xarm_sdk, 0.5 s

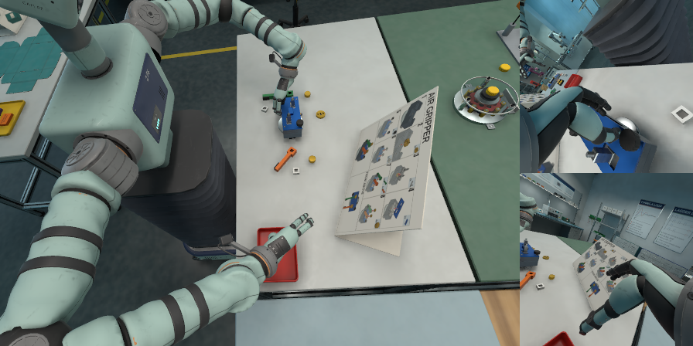R 388 -308 1086, 14 50 -85, 88 32 34, 81, tips 13 -10 103, 18 89 104, 3 90 105. L 398 187 951, 0 0 -100, 42 91 0, 34, tips 12 -19 104, 18 -66 106, 3 -65 105. Base. Camera 386 -480 1714, -9 46 -88, 99 -3 -12
right.set_servo_cartesian([388.4, -307.6, 1085.6, 158.3, -23.5, 119.2])
right.set_gripper_position(850)
right.move_thumb(12.6, -10.3, 103.3)
right.move_index(17.8, 89.0, 104.3)
right.move_middle(3.4, 89.6, 105.3)
left.set_servo_cartesian([398.0, 187.4, 951.3, 179.8, 0.0, 155.0])
left.set_gripper_position(361)
left.move_thumb(12.0, -18.9, 104.1)
left.move_index(18.0, -66.0, 105.7)
left.move_middle(3.4, -65.3, 105.4)
base.move(0.0, 0.0, 0.0)

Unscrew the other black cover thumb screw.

right.set_servo_cartesian([387.6, -307.4, 1085.9, 158.2, -23.5, 119.2])
left.set_servo_cartesian([400.9, 211.3, 952.1, 179.8, 0.1, 155.1])
left.set_gripper_position(461)
left.move_thumb(14.0, -9.0, 104.6)
left.move_index(17.7, -66.3, 105.7)
left.move_middle(3.5, -65.4, 105.4)
base.move(0.1, 0.3, 0.0)
